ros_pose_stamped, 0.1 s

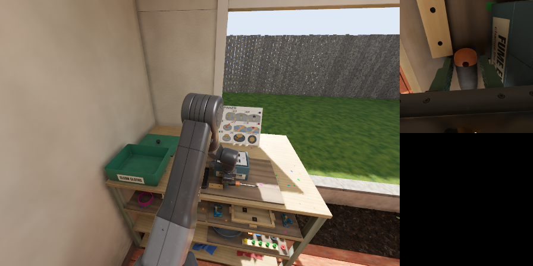R 401 -437 882, 17 -11 -98, 80 -56 20, 41. Camera -87 -41 1577, 77 -37 -52, -43 -90 0
pose: {position: {x: 0.4015, y: -0.4366, z: 0.8818}, orientation: {x: 0.882, y: 0.461, z: 0.049, w: 0.089}}
gripper: {position: 0.0413}

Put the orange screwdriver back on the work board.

pose: {position: {x: 0.3986, y: -0.4339, z: 0.9034}, orientation: {x: 0.882, y: 0.461, z: 0.049, w: 0.089}}
